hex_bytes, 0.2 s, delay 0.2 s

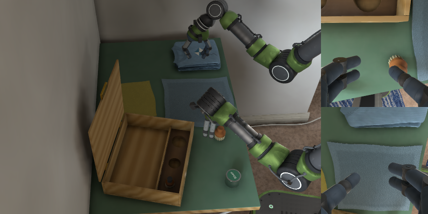R 137 1179 1342, 0 100 0, 99 0 16, 41, tips 0 -30 146, 12 29 147, -12 29 147. L 172 1231 980, 0 100 -1, 29 1 96, 41, tips 0 30 145, 12 -28 146, -12 -29 146. Base. Camera 1349, -1 75 66, 100 1 0

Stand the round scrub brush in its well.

800800800800800800AC08008008008008008008008008007B08B88017FC80981CABB800800800800800800800800800800800800
